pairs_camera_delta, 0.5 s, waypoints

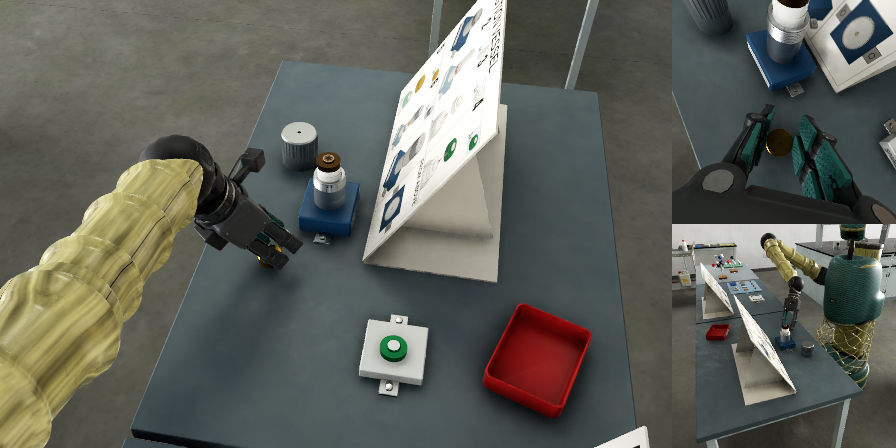R -86 24 1018, 41 36 84, 62 56 -55, 34. Base. Camera 794, 0 -70 -72

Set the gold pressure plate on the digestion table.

position x=+0 y=+11 z=+10 rotation rx=-0.1 ry=+0.0 rz=+0.0 grip=+18 | base forward=+0 left=+0 turn_left=+0.0
